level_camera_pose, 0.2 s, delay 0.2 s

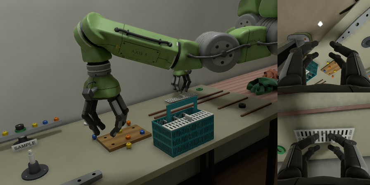R 216 431 1397, 0 100 0, -88 -1 -48, 22, tips 19 -19 146, 18 19 146, -18 19 146, -18 -19 146. L -110 277 606, 0 100 0, -96 0 27, 29, tips 18 23 147, 18 -22 147, -18 -23 146, -18 23 147. Base. Camera 488, -3 29 96, 100 9 0
R554608599500600500412499452022t500500500i500500500m500500500r500500500 L473569402500600500404500527029t500500500i500500500m500500500r500500500 B500500500

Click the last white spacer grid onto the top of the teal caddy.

R554608599499600500412499452022t500501500 Lm500499500
